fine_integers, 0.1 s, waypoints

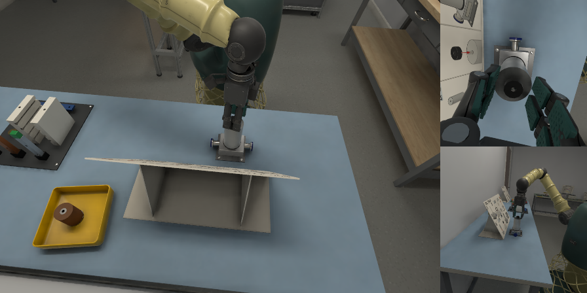R 580 -237 1022, 0 0 -100, -81 59 0, 50. Base. Camera 969 -422 1504, -52 19 -83, 31 95 3
58026,-23685,102155,14295,-27964,15,4988,0,0,0

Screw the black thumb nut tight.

57997,-23655,104648,14473,-27878,54,4985,28,8,4
